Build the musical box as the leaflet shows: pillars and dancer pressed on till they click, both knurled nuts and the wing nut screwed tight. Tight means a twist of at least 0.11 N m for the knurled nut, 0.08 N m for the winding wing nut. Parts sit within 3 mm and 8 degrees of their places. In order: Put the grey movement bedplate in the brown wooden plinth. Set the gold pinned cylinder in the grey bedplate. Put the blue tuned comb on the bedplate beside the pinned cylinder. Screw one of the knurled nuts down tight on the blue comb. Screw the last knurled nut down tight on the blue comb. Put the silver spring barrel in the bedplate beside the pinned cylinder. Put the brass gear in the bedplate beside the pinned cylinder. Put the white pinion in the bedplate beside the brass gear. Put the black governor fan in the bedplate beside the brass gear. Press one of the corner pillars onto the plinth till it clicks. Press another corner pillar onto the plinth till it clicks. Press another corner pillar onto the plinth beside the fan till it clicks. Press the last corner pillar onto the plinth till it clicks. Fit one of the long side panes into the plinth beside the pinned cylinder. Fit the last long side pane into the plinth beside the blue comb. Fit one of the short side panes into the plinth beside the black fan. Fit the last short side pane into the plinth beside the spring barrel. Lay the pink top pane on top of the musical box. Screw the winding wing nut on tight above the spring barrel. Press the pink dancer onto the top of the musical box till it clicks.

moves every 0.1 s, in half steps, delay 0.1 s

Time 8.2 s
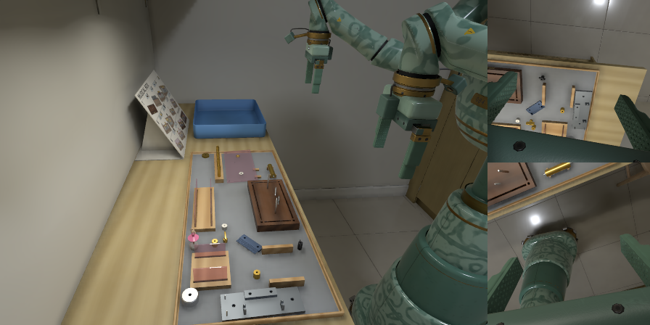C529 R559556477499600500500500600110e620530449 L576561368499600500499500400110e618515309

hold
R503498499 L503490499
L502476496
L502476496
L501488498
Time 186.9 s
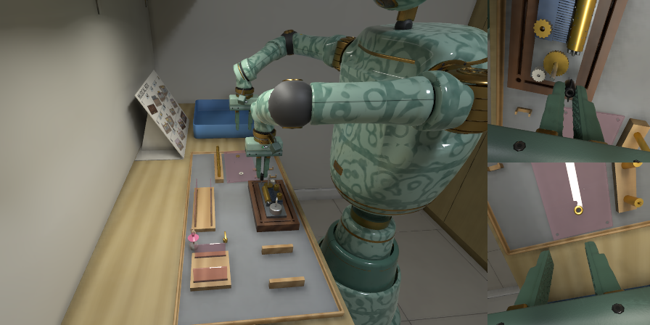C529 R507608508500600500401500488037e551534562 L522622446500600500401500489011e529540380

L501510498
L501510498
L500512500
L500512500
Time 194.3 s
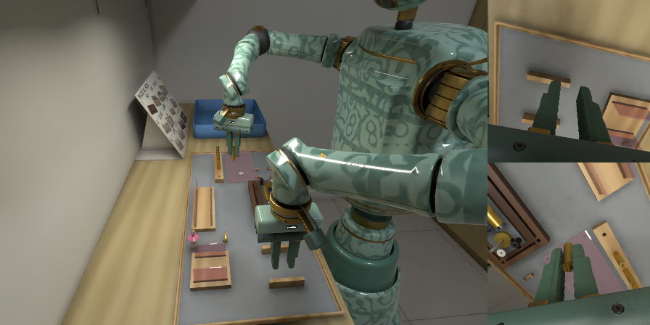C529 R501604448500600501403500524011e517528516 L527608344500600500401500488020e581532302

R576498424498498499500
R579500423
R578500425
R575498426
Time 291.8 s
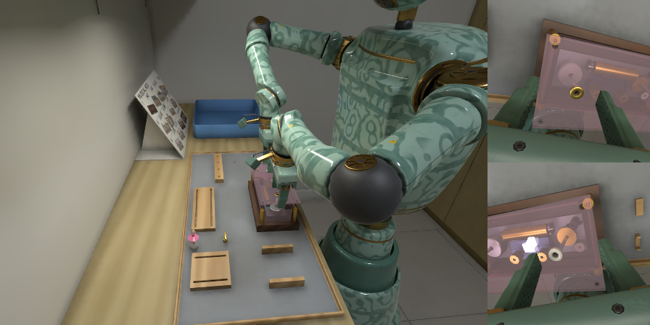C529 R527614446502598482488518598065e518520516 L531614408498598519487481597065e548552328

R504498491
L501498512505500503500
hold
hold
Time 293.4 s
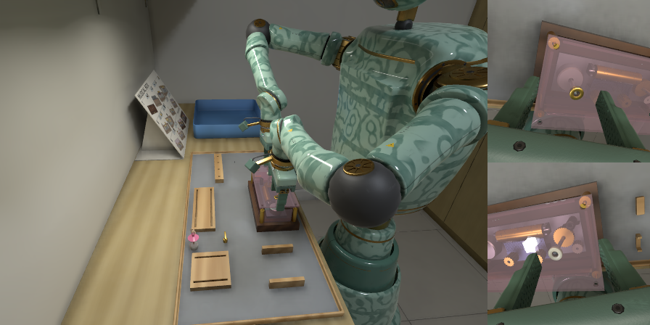C529 R528617446502598482489518598065e518522515 L531617408498598519488481597065e548554328

R503506490 L501506512
R503506490 L502506510
R501506489 L502504510
R501508489 L500504509
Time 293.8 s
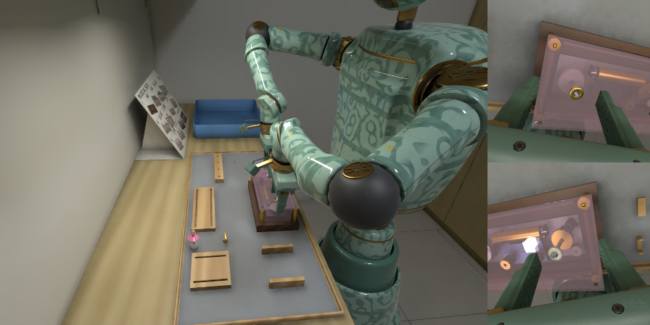C529 R528619446502598482489518598065e518524515 L531618408498598519488481597065e548555328

R503508490 L499506511
L501504512
R503500490 L501500512
hold
hold
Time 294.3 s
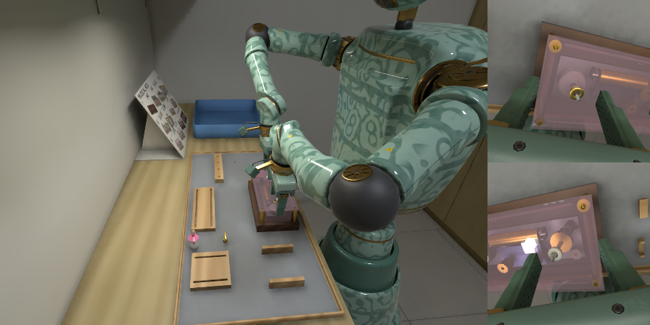C529 R528620446502598482489518598065e517525515 L531620408498598519488481597065e549556329

R503500490495498497523 L502500510504500500523
hold
R502500492496500500500 L500500509
R501498498
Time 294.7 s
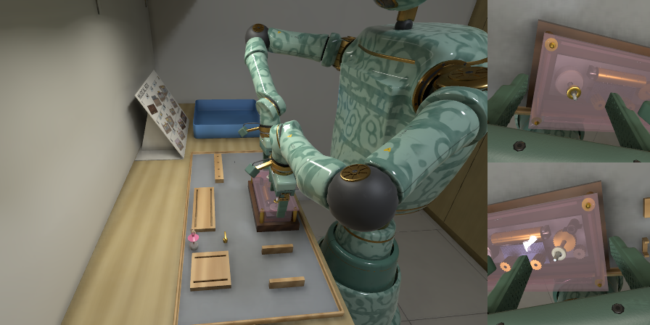C529 R528620445503598480488520597088e517526515 L531620409498598520488480597088e548556329

hold
R502500501500500500500
hold
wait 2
R500480500
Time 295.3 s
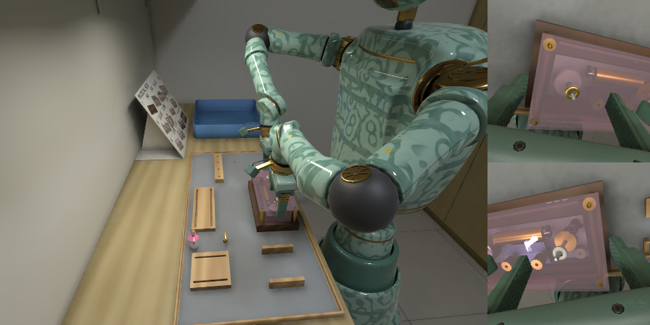C529 R528620445502598480488520597088e517526515 L531620410498598521488479597088e549556329

R499460506 L501496498
R489450530504496502500 L499478497500498500500
R480452559505490503500e528466561 L493460496498490499500
R473468585507486504500e538492590 L472456484495464493500
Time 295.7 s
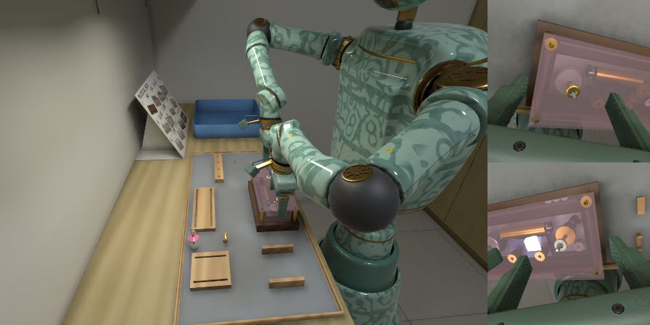C529 R527613448502598481487519597088e519520519 L531618409498598521487479597088e548555328

R467486602509484504500e546522601 L448462470493438487460
R465496606512484504500e549524594 L436478462492422485460
R463494605512482504500e556524586 L434492458489416486460
R465496606514480503500e556520577 L436500457488416487468
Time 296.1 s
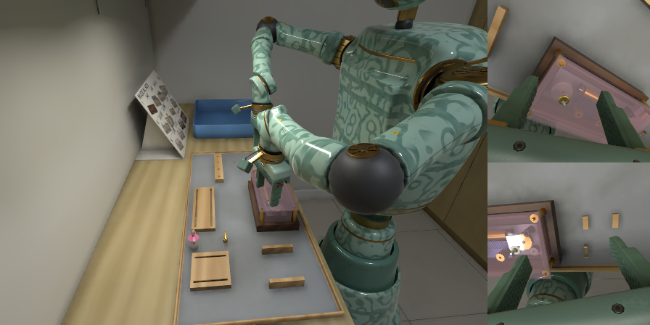C529 R520609468501599486476514596088e529522539 L521610404498599516448485584052e547547328

R464496607514482503500e551510559 L439498461488416492500
R465496606513484502500e555518556 L437500460487414494500
R466496599510484503500e554522549 L434504458487416494500
R471496590510486503500e546514538 L437524460488420496500
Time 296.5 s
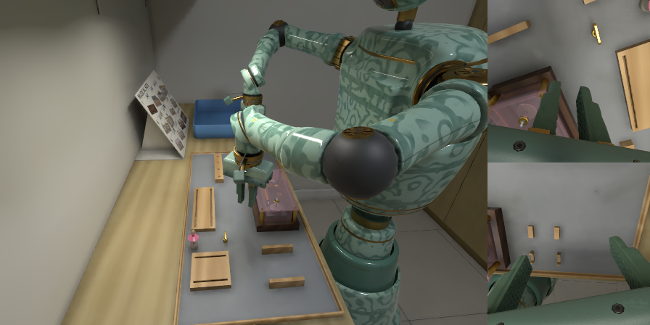C529 R513608490501600494463506593088e541526554 L507610395499600507407497536020e544542330

R478498576508490502500 L448548465490430497500
R481498555506494501500 L469564478494458499500
R486498538504496500500 L488568492497486501500
R495498520 L501558498
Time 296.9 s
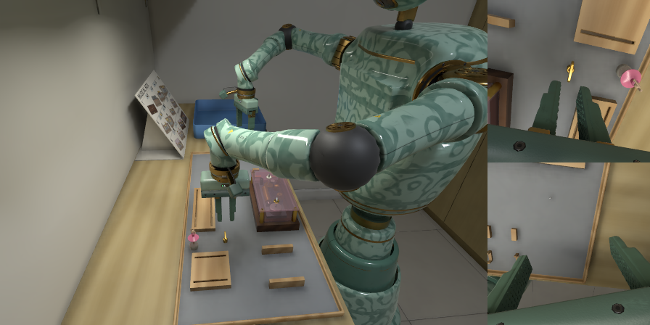C529 R507607506500600499456501590088e549528561 L496619387501600500401501488020e541544335

L504538502
L502520501
hold
hold
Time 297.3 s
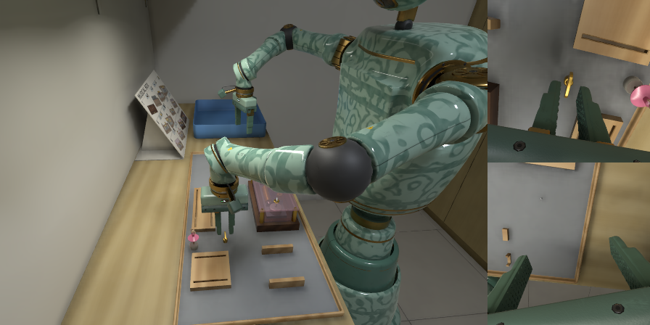C529 R506607508500600500455500589088e550529561 L496628387500600500401500488020e541550337

hold
L502510501
L504522502
L504524502
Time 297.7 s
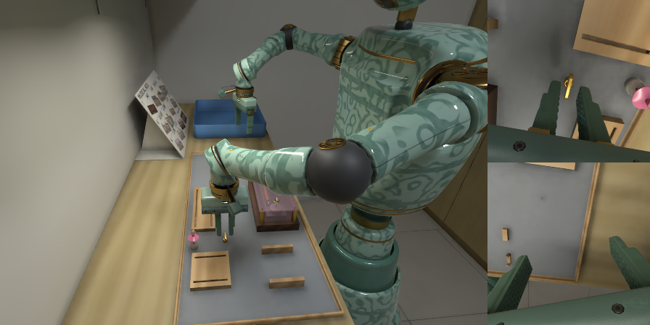C529 R507607508500600500455500589088e550529561 L496630387500600500401500488020e541550337

L502516501
L500508500
hold
hold
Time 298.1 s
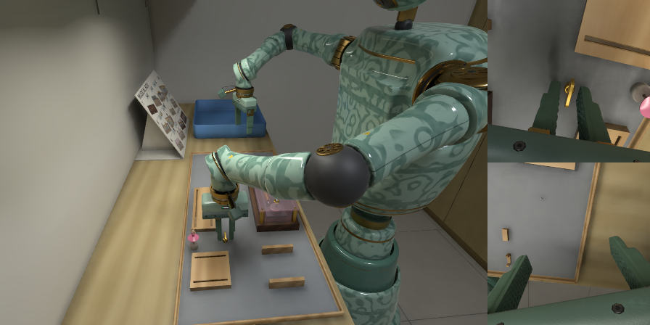C529 R506607508500600500455500589088e550529561 L496633387500600500401500488020e541553338

L502500501500498500480
hold
hold
L502498501
